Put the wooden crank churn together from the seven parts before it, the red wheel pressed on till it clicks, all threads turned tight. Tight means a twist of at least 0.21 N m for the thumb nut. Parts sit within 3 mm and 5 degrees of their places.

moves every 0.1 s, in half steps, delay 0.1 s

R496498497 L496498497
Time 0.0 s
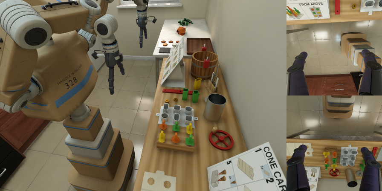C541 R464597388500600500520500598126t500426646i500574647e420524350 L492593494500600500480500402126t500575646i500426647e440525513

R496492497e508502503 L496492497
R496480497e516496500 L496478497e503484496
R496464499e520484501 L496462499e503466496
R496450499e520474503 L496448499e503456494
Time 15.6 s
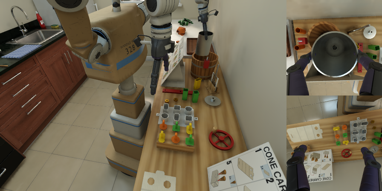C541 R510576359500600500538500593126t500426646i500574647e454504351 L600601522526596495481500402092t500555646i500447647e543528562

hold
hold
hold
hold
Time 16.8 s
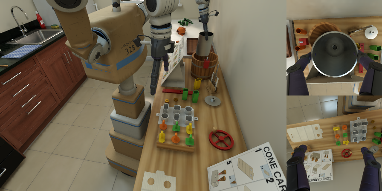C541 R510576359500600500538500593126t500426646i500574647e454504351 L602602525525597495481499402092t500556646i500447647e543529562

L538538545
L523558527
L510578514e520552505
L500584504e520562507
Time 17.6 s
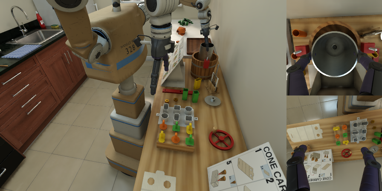C541 R510576359500600500538500593126t500426646i500574647e454504350 L611629534525597495481500402092t500556646i500447647e549546564

L496574500
L496558498
L496540498
L496526498
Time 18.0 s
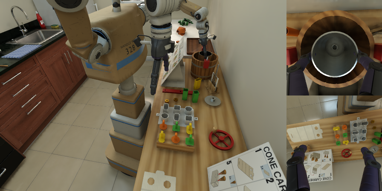C541 R510576359500600500538500593126t500426646i500574647e454504351 L611645534525597495481500402092t500556646i500447647e551554563

L496518498
L496514500
hold
L496498500
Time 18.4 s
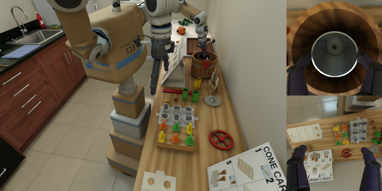C541 R510576359500600500538500593126t500426646i500574647e454504351 L611651534525597495481500402092t500556646i500447647e551556563

hold
hold
L498494500
hold
hold
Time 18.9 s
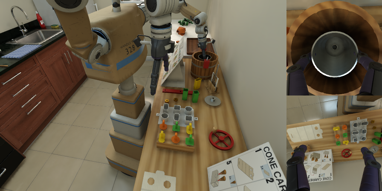C541 R510576359500600500538500593126t500426646i500574647e454504351 L611651534526597495481500402092t500556646i500447647e551557563

L496494498
L496498498t500479500i500532497
Lt500491501i500513500
L496498500502502500500t500501500i500499500
Lt500503500i500497500
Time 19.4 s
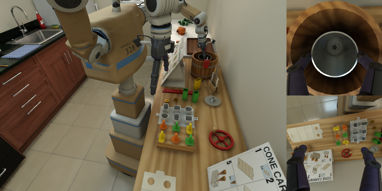C541 R510576359500600500538500593126t500426646i500574647e454504351 L611651534526596495481500402093t500556646i500447647e552557562

L496496500500500500500t500505500i500496500
L496480500t500507500i500492500
L498458498t500505500i500493500
L498428496500496500500t500502500i500496500
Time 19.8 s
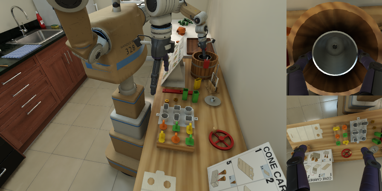C541 R510576359500600500538500593126t500426646i500574647e454504351 L611649535526597495480500402106t500563646i500441647e551556563

L498406490500494500500t500494500i500503500
L499394474500490500500t500484500i500511500
L500396456500488502500t500486500i500511500
L503410430502488502500i500511500
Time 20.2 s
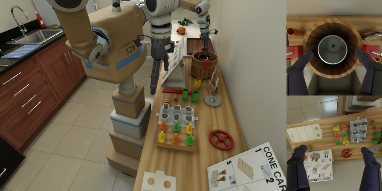C541 R510576359500600500538500593126t500426646i500574647e454504351 L611631531526596496485499401093t500554647i500444647e550549564

L505434406502488502500i500511500
L506462388502486500500t500498500i500511500
L506482378500486500500t500496500i500511500
L506498376500488500500t500493500i500512500
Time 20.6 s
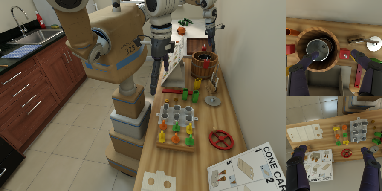C541 R510576359500600500538500593126t500426646i500574647e454504351 L613620512526597499495501400075t500548646i500457647e555541550

L506508376500488500500t500492500i500510500
L506512384500488500500t500492500i500505500
L504512398500488498500t500489500i500504500
L501508424500492498500t500496499i500508498
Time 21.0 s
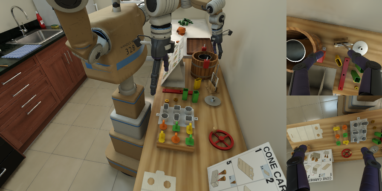C541 R510576359500600500538500593126t500426646i500574647e454504351 L615622487525597502504501400056t500539646i500467647e561542526

L500506446498494498500t500498500i500502500
L499502474t500495499i500507499
L498500492t500497500i500497501
hold
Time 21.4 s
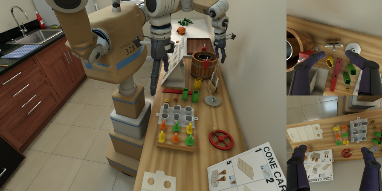C541 R510576359500600500538500593126t500426646i500574647e454504351 L615623477526597502507500400045t500533646i500472646e560544514

hold
Li500498500
hold
L498498504
L498498506
hold
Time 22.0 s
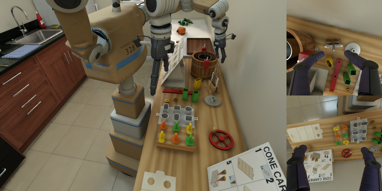C541 R510576359500600500538500593126t500426646i500574647e454504351 L615623477526597502507500400047t500532646i500468647e560544514

hold
hold
L496512502t500491500i500505500
L496530502500498500500t500490500
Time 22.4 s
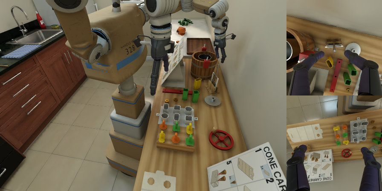C541 R510576359500600500538500593126t500426646i500574647e454504351 L615624477526597502507500400047t500532646i500468647e561544514

L496548504t500495500i500505500
L496554502500498500500t500496500i500505500
L496550502500498500500i500505500
L496542502t500495500i500511500
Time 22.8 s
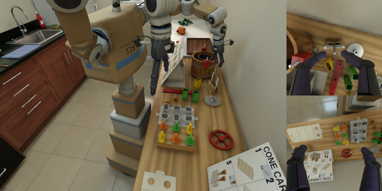C541 R510576359500600500538500593126t500426646i500574647e454504351 L615634478525597502509500400033t500523646i500474647e561550513

L496532502t500495500i500505500
L496524502t500495500i500505500
L498512502t500495500i500505500
Lt500495500i500505500
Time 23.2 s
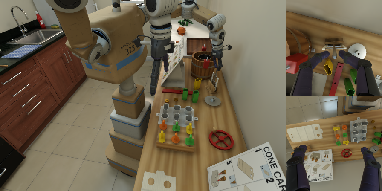C541 R510576359500600500538500593126t500426646i500574647e454504351 L615641478526597503509500400020t500518646i500481647e562554513

Lt500495500i500505500
Lt500495500i500506500
Lt500495500i500506500
Lt500495500i500506500
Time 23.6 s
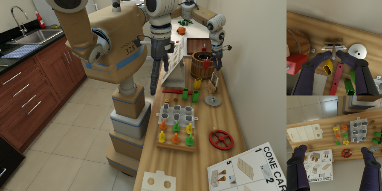C541 R510576359500600500538500593126t500426646i500574647e454504351 L615641478526597503509500400008t500512646i500487647e562555513

Lt500497499i500505498
Lt500492496i500514493
Lt500487492i500522488
Lt500485492i500522488
L496496500t500485493i500522489
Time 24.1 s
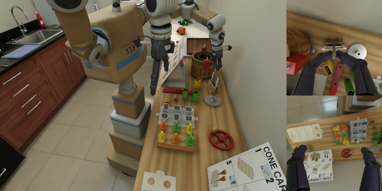C541 R510576359500600500538500593126t500426646i500574647e454504351 L615641478526597503509500400004t500510645i500490646e562555513

hold
Lt500490496i500515493
Lt500493497i500510496
hold
L496494502t500493497
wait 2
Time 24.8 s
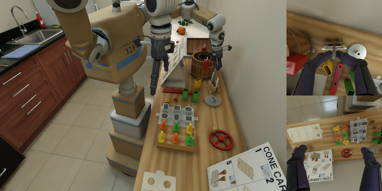C541 R510576359500600500538500593126t500426646i500574647e454504351 L615641478526597503509500400005t500510646i500489647e562555513

hold
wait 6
L496480500t500490496i500515493
L496464500t500487494i500519491
L496444502
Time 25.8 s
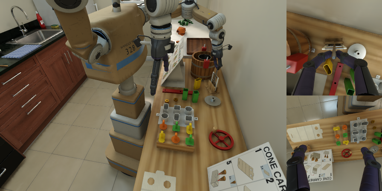C541 R510576359500600500538500593126t500426646i500574647e454504351 L615639477526597502509500400005t500510646i500489647e562554513

L496430502t500486494i500521490
L496412502t500484492i500525487
L496402504500502500500t500481490i500528484e486438491
L494396512500506500500t500479488i500531481e482430499
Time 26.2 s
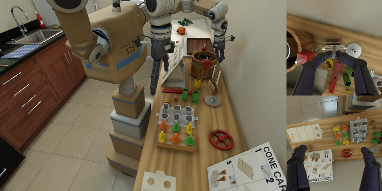C541 R510576359500600500538500593126t500426646i500574647e454504351 L615624478526597502509500400004t500510646i500490646e561546514

L493394526500510500500t500477486i500534478e482434511
L492400544500512500500t500475485i500537475e479436529
L490410562500512500500e477438541
L489422580500512500500
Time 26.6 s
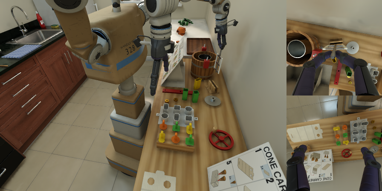C541 R510576359500600500538500593126t500426646i500574647e454504351 L614604484526596500502500400003t500509645i500490646e557532519

L487434591500512502500
L487450599502512502500
L488458601502512500500
L486468605500510500500
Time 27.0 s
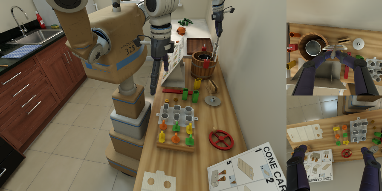C541 R510576359500600500538500593126t500426646i500574647e454504351 L613591502526597498493500400003t500509645i500490646e552523534

L486476607500510500500
L486488601500510500500
L487496593502510500500
L489508574502508500500
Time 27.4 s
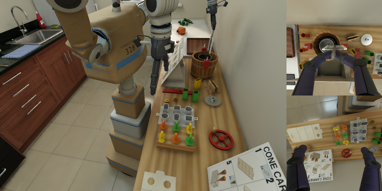C541 R510576359500600500538500593126t500426646i500574647e454504351 L610588523526596496485499401003t500509645i500490646e546523551

L492516556500506500500
L493520536500506500500
L495518516
L494510504
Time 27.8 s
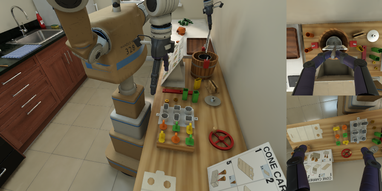C541 R510576359500600500538500593126t500426646i500574647e454504351 L610592534526596494480499402003t500509645i500490646e543526560

hold
L496496498
hold
hold
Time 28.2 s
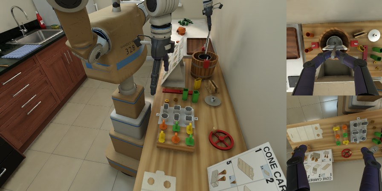C541 R510576359500600500538500593126t500426646i500574647e454504351 L609593534526597495481500402002t500509645i500490646e543527561

hold
hold
L498496496
hold
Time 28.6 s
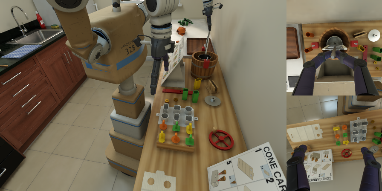C541 R510576359500600500538500593126t500426646i500574647e454504351 L609593534526597495481500402002t500509645i500490646e543527561

L496496498
hold
hold
L498506500
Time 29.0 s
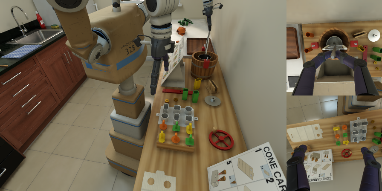C541 R510576359500600500538500593126t500426646i500574647e454504351 L609593534526597495481500402002t500509645i500490646e543527561

L500516502
L500528504
L498532502
L496530500
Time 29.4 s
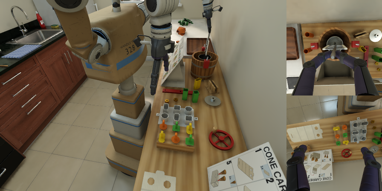C541 R510576359500600500538500593126t500426646i500574647e454504351 L610598535526597495481500402002t500509645i500490646e544529562

L496522498
L496510498
L496500498
hold
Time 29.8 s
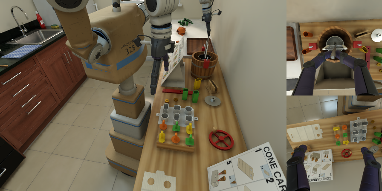C541 R510576359500600500538500593126t500426646i500574647e454504351 L610603535526597495481500402002t500509645i500490646e544532563

hold
L500498504
L502502510
L500508508
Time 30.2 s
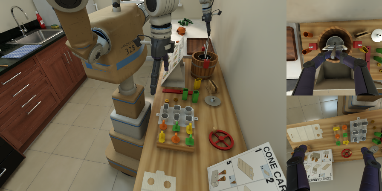C541 R510576359500600500538500593126t500426646i500574647e454504351 L611603536526597495480500402002t500509645i500490646e544532563

L498512502
L496514498
L496518498
L496532496
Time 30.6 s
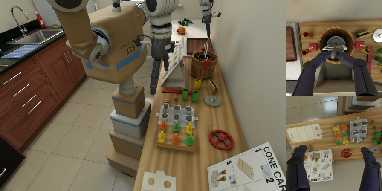C541 R510576359500600500538500593126t500426646i500574647e454504351 L611607536526597495481500402003t500509645i500490646e545534564

L496546494
L496558492
L494564492e516540499
L494566492e514544502
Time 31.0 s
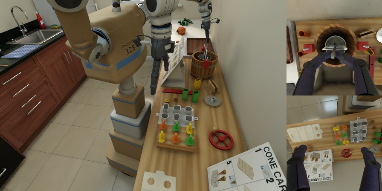C541 R510576359500600500538500593126t500426646i500574647e454504351 L611618535525597495481500402002t500509645i500490646e546538564

L496564494e514544500
L496558496e512536498
L496548498e510534498
L496534500
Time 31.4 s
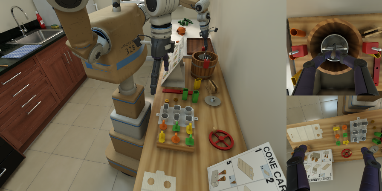C541 R510576359500600500538500593126t500426646i500574647e454504351 L611631534525597495481500402003t500509645i500490646e549547565

L496524500
L496516498
L496516498
hold
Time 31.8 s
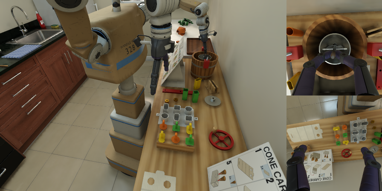C541 R510576359500600500538500593126t500426646i500574647e454504351 L610637534526597495481500402003t500509645i500490646e549551565

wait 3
L496498500t500487494i500521490
Lt500501500i500501500
Lt500502500i500498500
L498494498t500504500i500496500
